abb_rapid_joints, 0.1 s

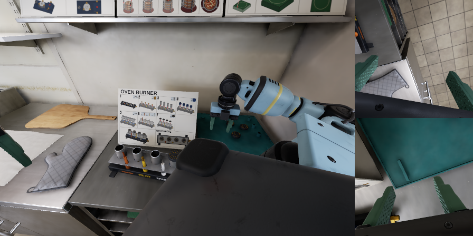R joints 124 118 -96 124 89 -100 -105, 219 -555 150, 0 1 -100, -93 -37 0, 63. L joints 143 16 -99 90 -57 91 -108, 431 31 340, 0 0 -100, 0 100 0, 110. Torso joints 472. Base. Head -55 36. Camera 119 -72 537, 46 -66 -59, -82 -57 0
T_ROB_R: MoveAbsJ [123.6,118.0,-96.3,124.1,88.5,-100.4,-105.1], vmax, fine, tool0;
T_ROB_R: g_MoveTo 62.6;
T_ROB_L: MoveAbsJ [142.6,16.0,-99.3,90.2,-56.8,91.1,-108.2], vmax, fine, tool0;
T_ROB_L: g_MoveTo 110.0;
Set_torso [471.9];
Set_base [0.0,0.0,0.0];
Set_head [-55.0,36.0];

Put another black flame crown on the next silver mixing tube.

T_ROB_R: MoveAbsJ [123.2,121.7,-96.8,116.0,85.7,-98.9,-116.8], vmax, fine, tool0;
T_ROB_L: MoveAbsJ [142.8,15.9,-99.2,90.1,-56.8,91.2,-108.2], vmax, fine, tool0;
Set_torso [470.8];
Set_base [0.0,0.1,0.0];
Set_head [-54.9,36.0];
